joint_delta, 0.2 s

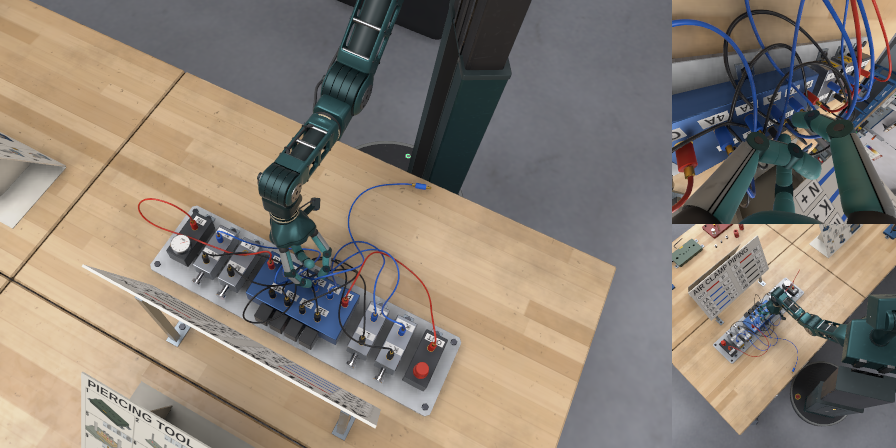R joints -60 38 62 3 -99 -60, 279 526 98, -34 59 -73, -36 63 68, 29, tips 0 29 107, 17 10 153, -17 10 153. Torso joints 736. Base. Camera 272 968 1233, -4 -44 -90, -100 4 2

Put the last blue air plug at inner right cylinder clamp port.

R521479596519429503500t500500500i500500500m500500500 B500500500
